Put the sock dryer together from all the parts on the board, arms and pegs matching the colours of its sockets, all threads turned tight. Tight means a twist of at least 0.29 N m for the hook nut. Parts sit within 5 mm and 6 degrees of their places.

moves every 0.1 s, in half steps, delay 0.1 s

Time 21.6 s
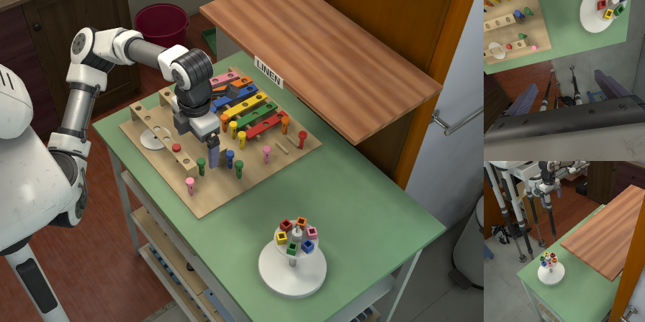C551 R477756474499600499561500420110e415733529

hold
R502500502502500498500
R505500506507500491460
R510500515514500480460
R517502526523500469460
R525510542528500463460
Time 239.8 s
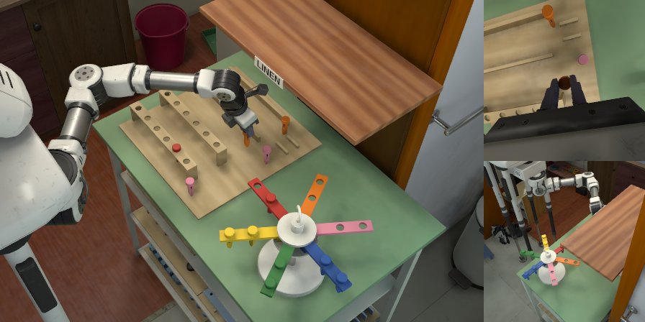C551 R509821541524595518561500421022e408773543

R565446394
R565446396
R565446396e593468466
R565446394e592470460
R563446394e593466451
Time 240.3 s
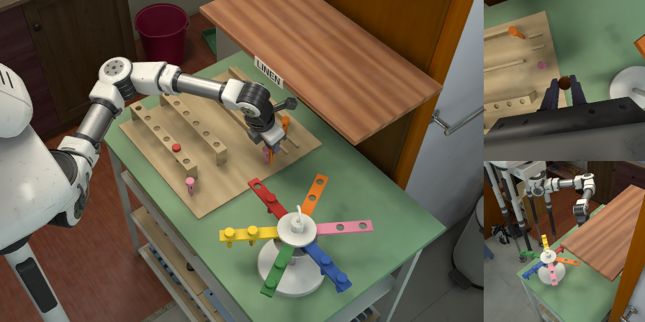C551 R525807514523596518561500421022e431764536

R563446394e591464446
R563448396
R563452398
R555464411
R542478429
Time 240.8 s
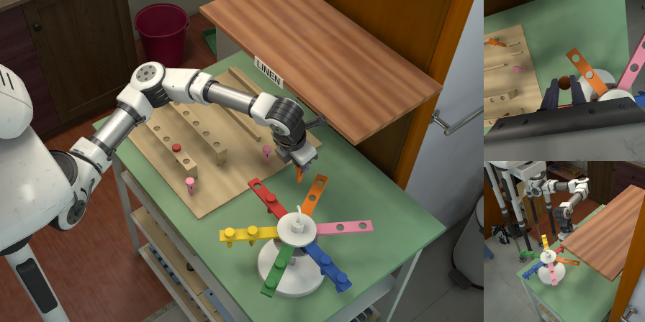C551 R541794488523596518561501421022e453755520

R528498459
R514512480
R506514495
hold
hold
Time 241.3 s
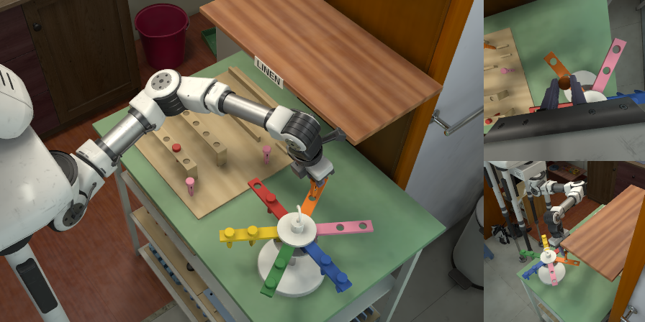C551 R547794480523596518561501421022e458755516

hold
R498508502
R498516502
R498526502
R500530500
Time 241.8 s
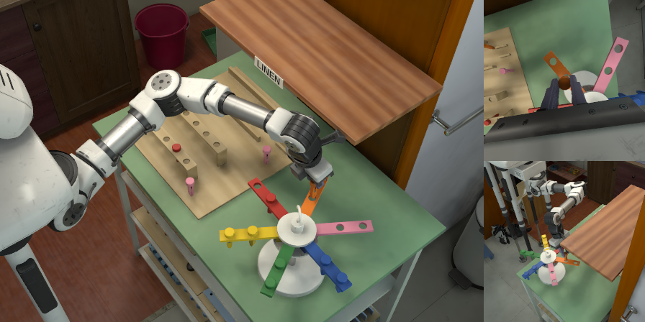C551 R546797480523596519561501421022e457756517

R500536500
R500542500
R500544500
R500542500
R500532500
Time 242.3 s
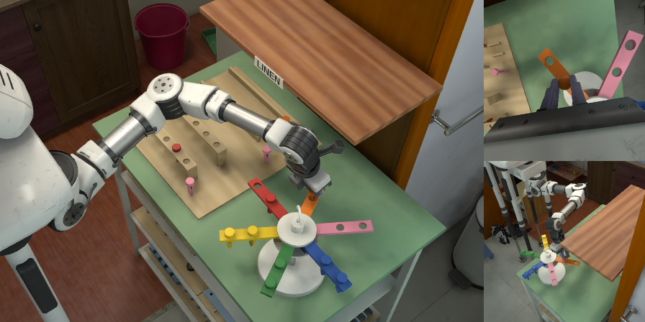C551 R546807480523596518561501421022e457761519

R500522502
hold
R500502500
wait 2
R500500500500498500510
hold
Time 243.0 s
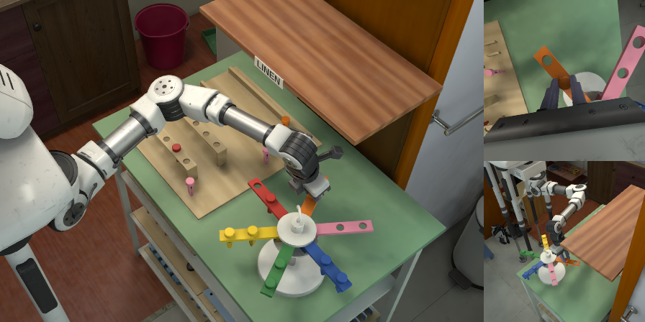C551 R546810480523596519561501421022e457762519

hold
hold
hold
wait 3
R500486500
R496472504
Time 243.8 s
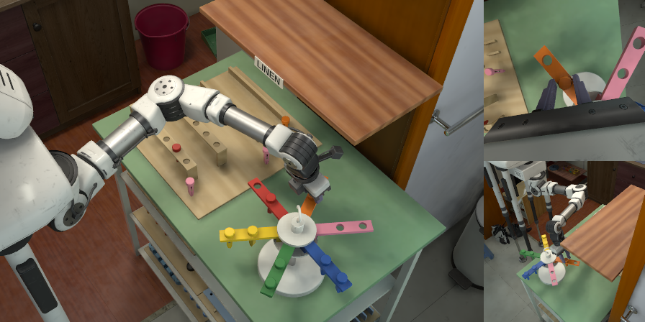C551 R546810480523596519561501421032e457762519

R486464522
R473468545500500500506e465494528
R458488575
R446510597
R439532607
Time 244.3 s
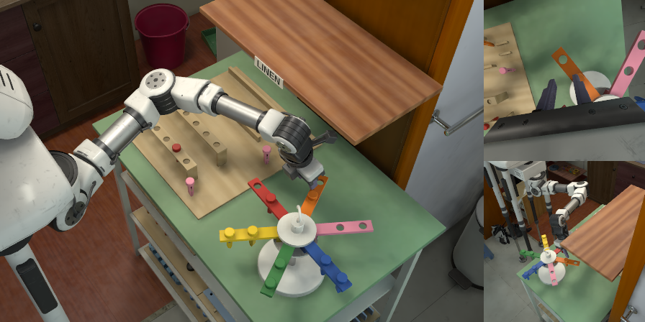C551 R540804491523595519561500421032e447761527

R439548607
R441566601
R444576597
R451570600e425544534
R456556610e429542528
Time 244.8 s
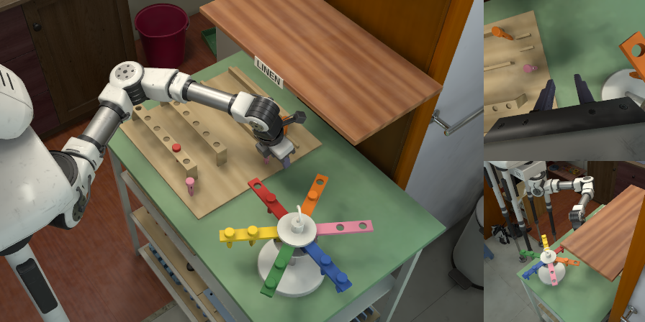C551 R525818517524595518561500421038e425770539

R466548608
R474544595502500500500
R487540564
R498530534
R503518512
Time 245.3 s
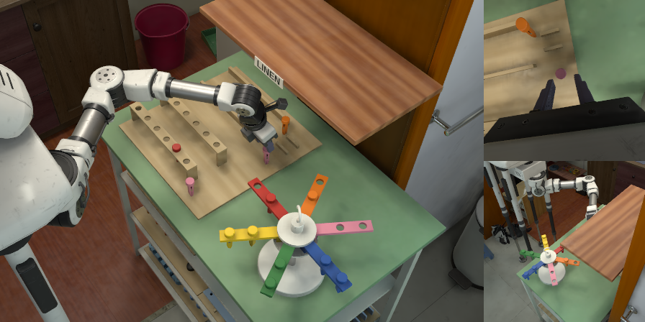C551 R518830539524595518561500421038e415777542

hold
hold
hold
R500506502
R502516504
R507526505
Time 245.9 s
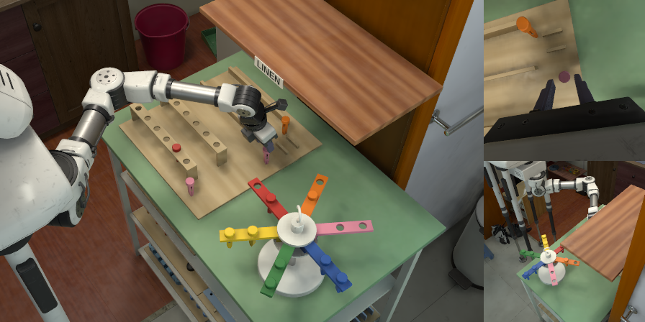C551 R519832540524595519561500421038e415778542

R509528505
R507524505
R504516504
R502508502
hold
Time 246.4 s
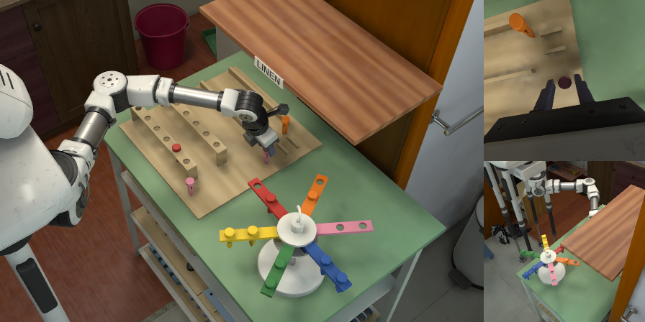C551 R520838541524595519561500421038e416780542

hold
R500500500500500500462
hold
hold
hold
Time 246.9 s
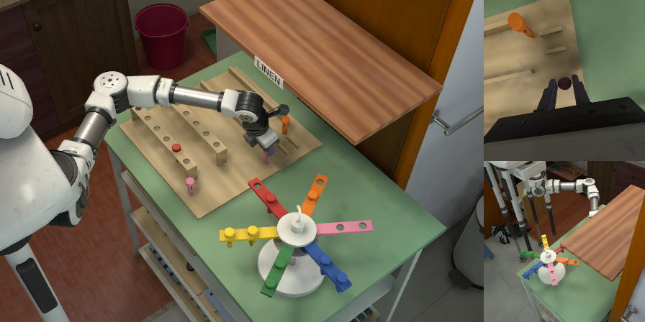C551 R520838541524595519561500421024e416780542

hold
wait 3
R501488492
R502472482502500498500
R506446465504500496500
R510424449505500493500
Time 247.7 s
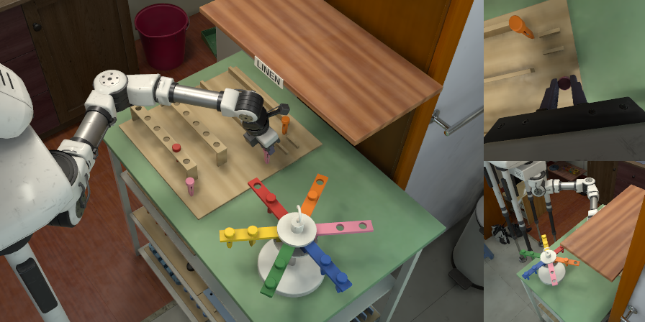C551 R521833538525595520561500421023e417778542

R517408432505500493500e523456491
R519404419505498493500e535452486
R524410407503496494500e546452481
R529418398502494496500e559452473
R532434390500492498500e573458466
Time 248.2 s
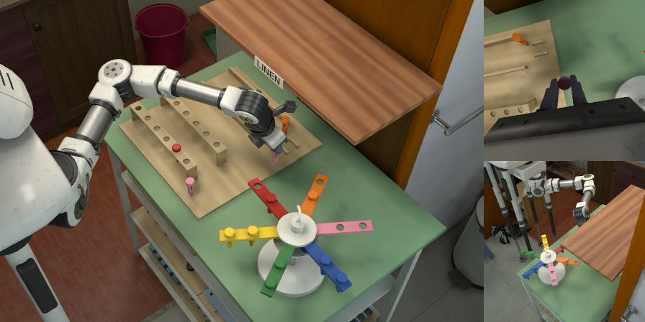C551 R526810517529592524564500423023e426765538

R536446385498490502500
R533448382496490502500
R531444382496488502500
R531442384496488504500
R538440387494488505500
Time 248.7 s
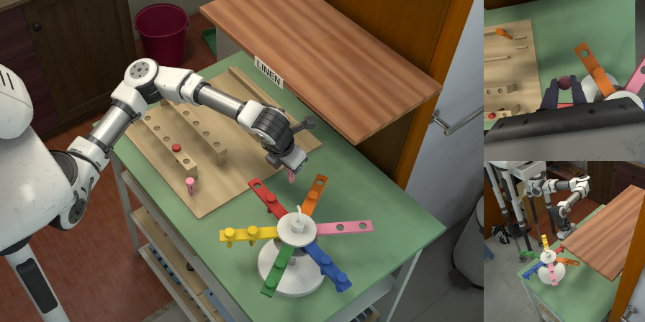C551 R535795488525594526571501429023e447754524

R555448393494488505500
R572458401496488502500
R589474412496488502500
R594488425498490502500
R580512443498492500500
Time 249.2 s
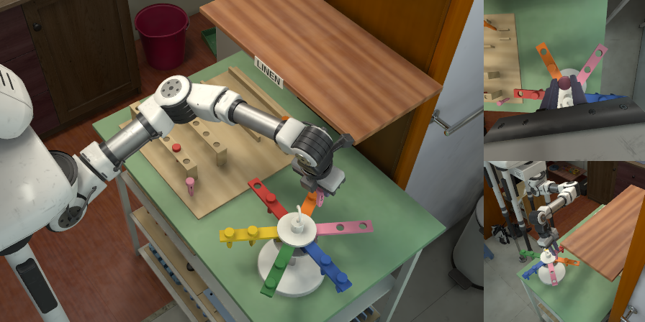C551 R553786464517595525578502437023e469749499

R560532461500496500500
R534542482
R515538494500498500500
R504524500
hold
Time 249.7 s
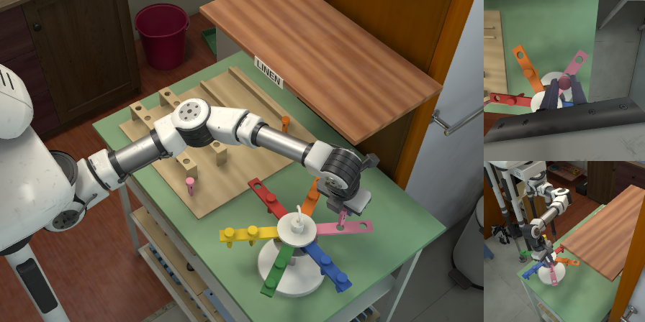C551 R561795458516595525580502440023e476753490

hold
hold
R500508502e501514506
R500516502500502498500e501516510
R500526500
R500530500500500500500
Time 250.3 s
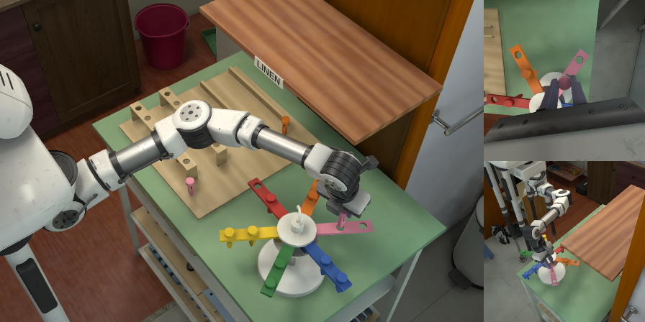C551 R561797458517595525579502439023e476756492

R500536500
R500540502
R500544502
R500544502
R500532498
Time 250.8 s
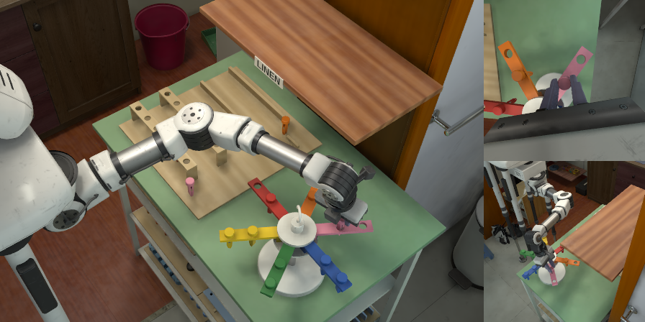C551 R561807459517595525579502439023e476761493

R500520498
hold
R500504502
hold
R500500500
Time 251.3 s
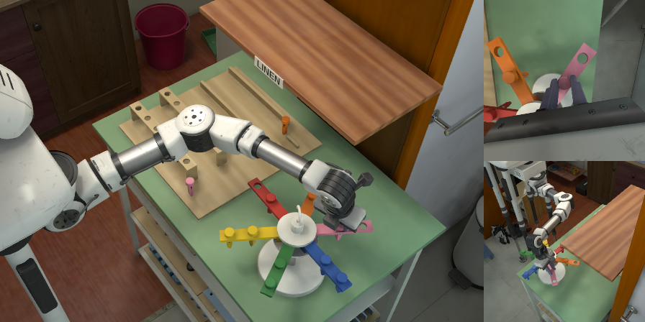C551 R561811458517595525579502439023e476762494

R500500500500500500510
hold
hold
hold
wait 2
R500486500
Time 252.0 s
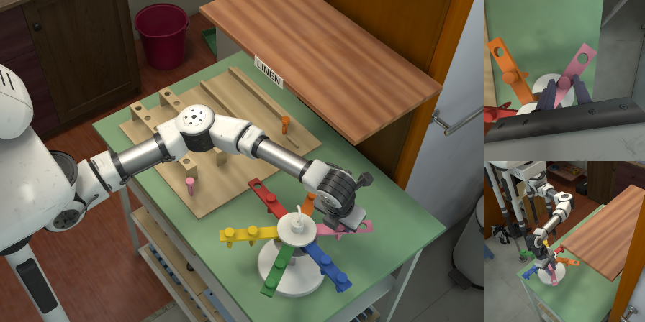C551 R561811458517595525579502439033e476762494

R496470502498496500505
R483454514496486498500
R465450532492472499500
R442456555488456501500
R423468571486442502500
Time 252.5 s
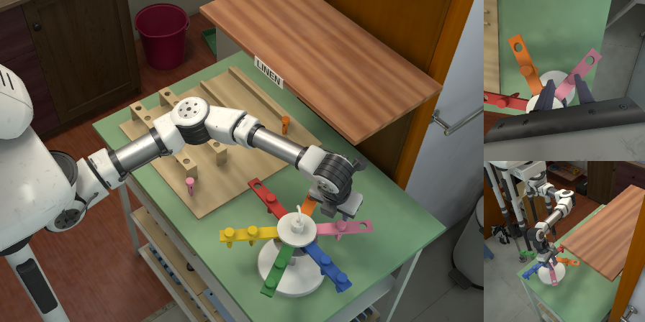C551 R555800464513596523589499455038e472757499

R410480580486434502500
R404490579488430503500e428486580
R397502572489428505500e426478573
R392510562491428505500e421482569
R389522555493428507500
